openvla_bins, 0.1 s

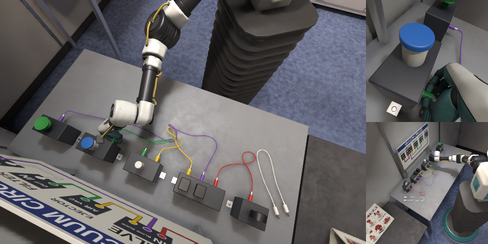R -288 81 703, 3 66 75, -92 -28 28, 1, tips 17 34 106, 18 56 109, 6 45 63, -10 43 56, -22 42 51. Base. Camera 718, 0 -35 -94

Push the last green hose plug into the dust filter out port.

128 128 128 128 128 128 13 128 126 129 128 130 128 128 128 128 128 128 128 128 128 128 128 128 128
